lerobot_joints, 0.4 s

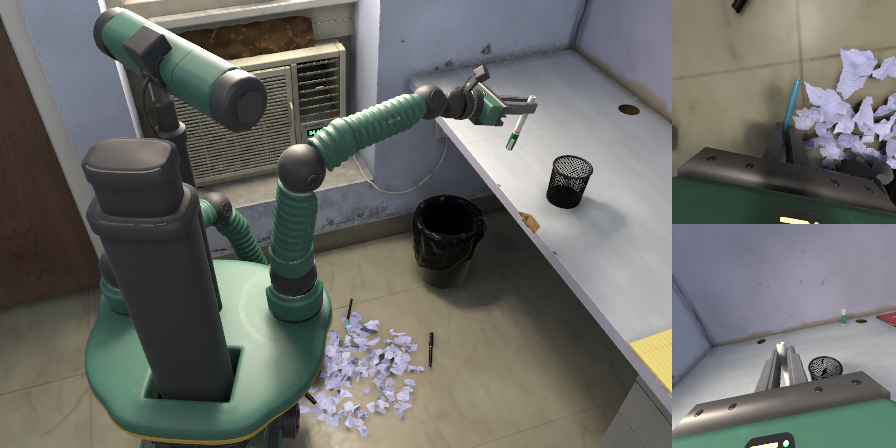R joints -14 -8 -66 92 -50 20 44, 333 -714 905, 40 -89 -25, -91 -41 0, 13. L joints -26 95 20 84 -56 19 82, 280 -61 15, -18 0 -98, 2 -100 0, 9. Torso joints 122. Camera -863 -374 1628, 73 6 -68, 7 -100 -1
{"right_j1.pos": -14.0, "right_j2.pos": -7.8, "right_j3.pos": -65.9, "right_j4.pos": 92.5, "right_j5.pos": -50.0, "right_j6.pos": 20.4, "right_j7.pos": 44.4, "right_grip.pos": 12, "left_j1.pos": -25.8, "left_j2.pos": 94.8, "left_j3.pos": 20.0, "left_j4.pos": 83.6, "left_j5.pos": -55.6, "left_j6.pos": 18.7, "left_j7.pos": 82.0, "left_grip.pos": 8, "t1.pos": 122.5}

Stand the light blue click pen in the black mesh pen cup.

{"right_j1.pos": -14.0, "right_j2.pos": -7.8, "right_j3.pos": -65.9, "right_j4.pos": 92.5, "right_j5.pos": -50.0, "right_j6.pos": 20.4, "right_j7.pos": 44.5, "right_grip.pos": 0, "left_j1.pos": -25.4, "left_j2.pos": 93.8, "left_j3.pos": 20.0, "left_j4.pos": 84.7, "left_j5.pos": -55.4, "left_j6.pos": 18.8, "left_j7.pos": 81.9, "left_grip.pos": 0, "t1.pos": 122.4}
